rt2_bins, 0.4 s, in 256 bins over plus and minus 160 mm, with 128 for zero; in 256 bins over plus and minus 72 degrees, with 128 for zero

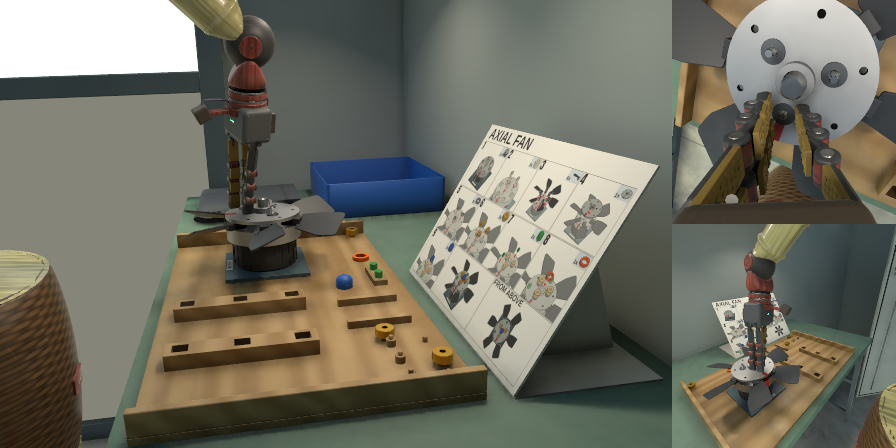R 498 125 143, -8 21 -97, 30 -93 -22, 20. Base. Camera 416 -909 387, 23 93 -28, 97 -24 -3

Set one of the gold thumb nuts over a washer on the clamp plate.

0 128 128 128 128 128 128 205 128 128 128
